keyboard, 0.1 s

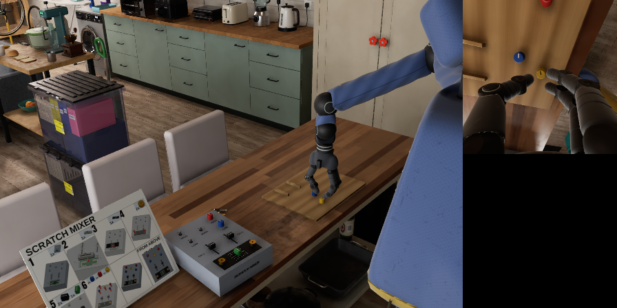R 307 1026 1693, -2 100 0, 83 1 -56, 22, tips 0 -23 176, 15 22 178, -15 21 178. Base. Camera 1087, -2 45 89, 100 5 0

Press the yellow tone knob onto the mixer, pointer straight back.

> x1
